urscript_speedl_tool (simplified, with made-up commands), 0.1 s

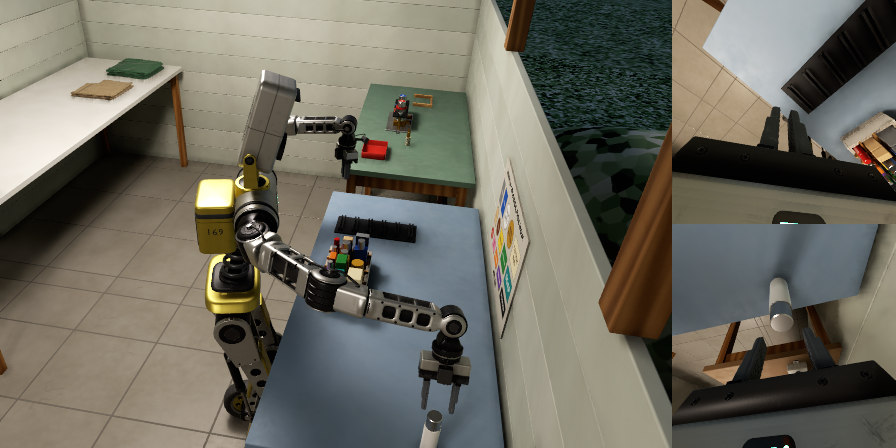R 284 1022 825, -6 94 -34, 99 0 -16, 52. L 83 994 1896, 0 100 0, 36 -1 -93, 13. Base. Camera 1189, 2 54 84, 100 -5 0

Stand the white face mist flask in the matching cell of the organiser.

right: speedl(in_tool([0.021, 0.000, 0.045, 0.00, 0.00, 0.00]), a=5)
right: rq_move(135)
left: speedl(in_tool([0.000, 0.000, 0.000, 0.00, 0.00, 0.00]), a=5)
left: rq_move(226)
set_base([0.000, 0.000, 0.00])
